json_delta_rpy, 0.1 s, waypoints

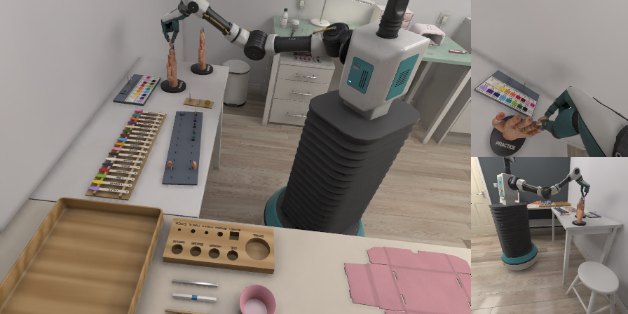R 512 -705 1008, 3 -6 -100, 71 -70 6, 0, tips 15 37 124, 16 56 126, 6 45 63, -10 42 56, -22 42 51. Base. Camera 1004 558 1516, -44 -60 -66, -85 53 8

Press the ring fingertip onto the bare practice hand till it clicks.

{"arm": {"position": {"x": 0.0, "y": 0.3, "z": -2.5}, "rotation": {"roll": -0.1, "pitch": 0.0, "yaw": 0.1}, "thumb": {"thumb_x": 2.2, "thumb_y": 17.7, "thumb_z": -6.6}, "index": {"index_x": 3.1, "index_y": -17.2, "index_z": -7.3}, "middle": {"middle_x": 0.0, "middle_y": -0.1, "middle_z": -0.2}, "ring": {"ring_x": -0.2, "ring_y": -0.5, "ring_z": 0.4}, "little": {"little_x": 0.8, "little_y": -1.3, "little_z": 1.3}}, "base": {"forward": 0.4, "left": 0.2, "turn_left": 0.0}}
